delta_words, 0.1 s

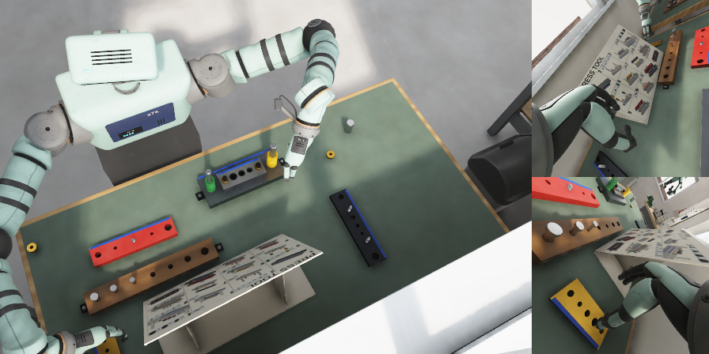R -331 1136 115, 12 98 -18, 87 -1 50, 74, tips 13 -4 104, 20 82 105, 5 82 105. L 97 988 516, -9 100 -1, 20 3 98, 19, tips 13 -17 90, 14 -61 91, 5 -37 63. Base. Camera 1229, 4 89 45, 100 -4 0

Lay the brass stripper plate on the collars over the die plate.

R left 6 down 31 near 22 tipnear 1 cw 2 open 1t500500500i501500500 L right 0 tipaway 0 close 1t500500500i500499500m500500500 B500500500
